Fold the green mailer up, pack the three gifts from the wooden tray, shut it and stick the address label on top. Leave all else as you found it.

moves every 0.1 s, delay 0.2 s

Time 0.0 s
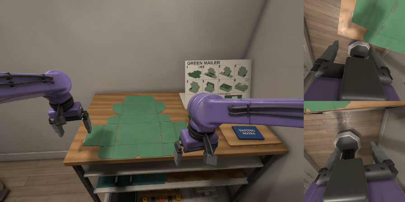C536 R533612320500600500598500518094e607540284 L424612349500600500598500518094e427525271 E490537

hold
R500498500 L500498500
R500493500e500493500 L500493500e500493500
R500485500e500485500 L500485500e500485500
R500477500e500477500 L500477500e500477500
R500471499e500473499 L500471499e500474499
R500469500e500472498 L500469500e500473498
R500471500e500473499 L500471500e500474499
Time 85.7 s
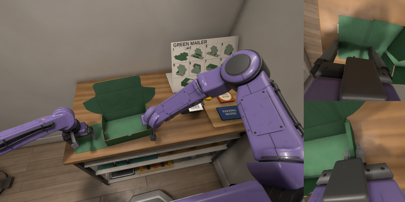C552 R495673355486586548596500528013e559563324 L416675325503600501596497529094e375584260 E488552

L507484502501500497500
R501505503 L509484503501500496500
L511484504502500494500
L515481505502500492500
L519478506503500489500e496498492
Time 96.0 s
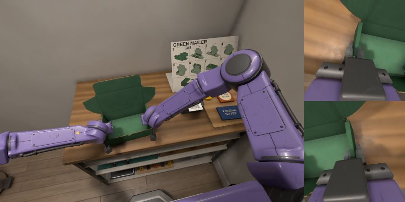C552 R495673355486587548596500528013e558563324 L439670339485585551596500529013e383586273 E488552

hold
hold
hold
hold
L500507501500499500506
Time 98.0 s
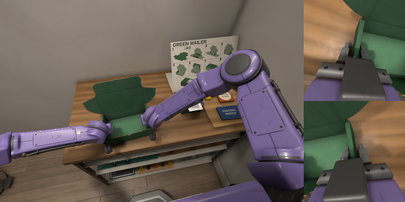C552 R494672355486586549596500528033e559561323 L439672338485586549596500529034e383586272 E488552

R512445467501499501504 L510447469
R521450472499496499500 L506447471499504500500e486478482
R533460482498491496508 L500449477497509501496
R551477497496484493500 L489456490495518502500
R565491508494478491508 L480463501493527503500
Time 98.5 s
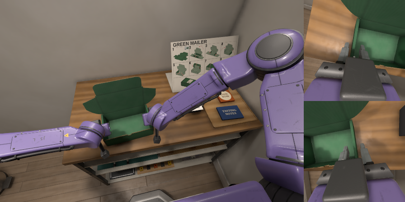C552 R500650343484585550595500531046e572543316 L442650327487585551597500526032e376576265 E488552

R575500515493474490500 L474469508492532504500
R576503516493472490507 L472471511491534503500
R573503516493473491500 L472474511491532503500
R570502517494475491508e536500472 L473475511492531503500
R571501519494476490500e545517473 L475476511492531503500e498498492
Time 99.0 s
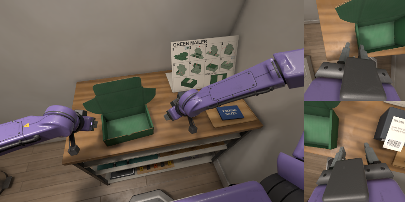C552 R530646347480591535577492563060e596536301 L432634328503590543598505483030e369570248 E488552

R575502519494475489508e550532472 L477478513492533503500
R579504517493473490500e545537473 L484482518491534503500
R579504517493472490507e534535478 L490487523492534504500
R579504517493472490500e523530486 L497493529492534504500
R579503518493472489508e514524493 L501499532491534504500
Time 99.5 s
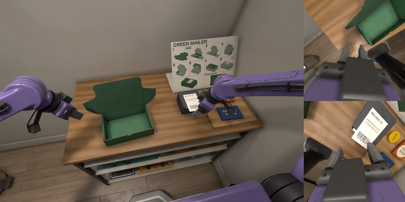C552 R563647355484597519546491589084e616548288 L422624334517595525578503437030e370568250 E488552

R579504518493473489500e507519500 L505501534491534503500
R578505518493473489503e501516507 L506501534492534503500
R569515515494477491500e496513512 L505500525494525502500
R555527512496482493500 L502500513497514502500
R536540508498489496500
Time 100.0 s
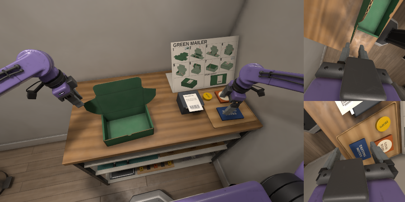C552 R598649362495600503503497600094e619558288 L424623348519598502535495406030e382568271 E488552

R520546504 L498500500
R509538502
hold
R501507501
hold
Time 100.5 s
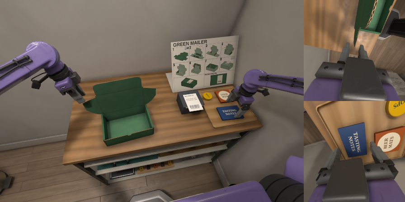C552 R610665365499600499490501600094e615563296 L424623350518598499528494404030e383567273 E488552

hold
hold
hold
hold
hold
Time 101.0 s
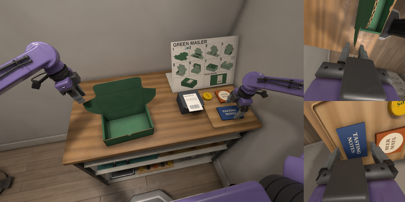C552 R610666365499600500490500600094e615563296 L424623350518598499528494404030e383567273 E488552

hold
R500499499 L499500499
hold
hold
hold
R501509499500499499500
